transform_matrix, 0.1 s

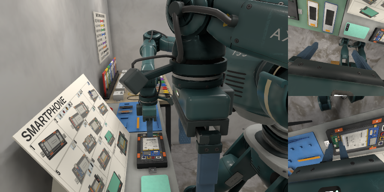R 358 -92 857, 1 0 -100, 0 100 0, 20. L 300 315 1051, 0 0 -100, 0 -100 0, 110. Base. Camera 368 562 1248, 1 -94 -35, -100 1 -5
right matrix: -1.000 0.000 0.008 0.358 0.000 1.000 -0.003 -0.092 -0.008 -0.003 -1.000 0.857; gripper: 0.020
left matrix: 1.000 0.000 0.000 0.300 0.000 -1.000 0.000 0.315 0.000 0.000 -1.000 1.051; gripper: 0.110
base: 0.000 0.000 0.000

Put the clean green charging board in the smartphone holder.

right matrix: -1.000 0.005 0.006 0.358 0.005 1.000 0.002 -0.091 -0.006 0.002 -1.000 0.859
left matrix: 1.000 0.000 -0.001 0.301 0.000 -1.000 0.000 0.315 -0.001 0.000 -1.000 1.051
